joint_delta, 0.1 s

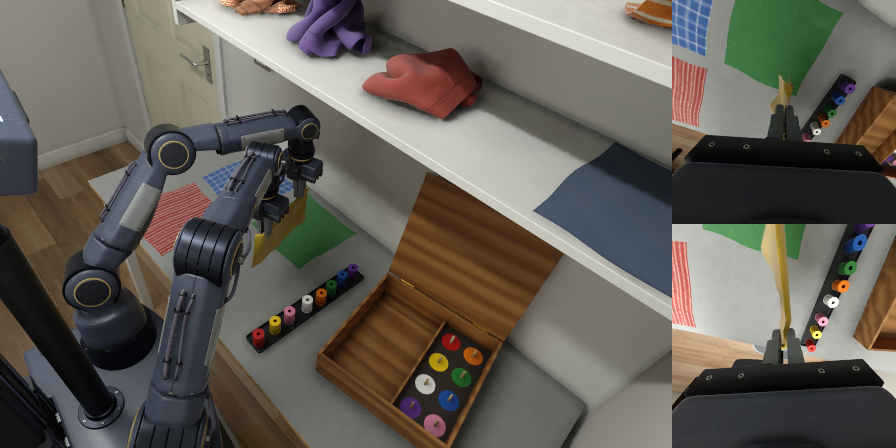R joints -51 48 -13 64 -6 83 18, 449 112 1039, 0 0 -100, 42 -91 0, 8. L joints -11 45 -2 48 -18 90 35, 603 183 1040, -1 -1 -100, 42 -91 0, 2. Torso joints 473. Base. Camera 56 -545 1835, 49 51 -70, 78 -62 10

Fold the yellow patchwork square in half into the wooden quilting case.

R499500500500500500501498 L501499500501500499499501 B515446476
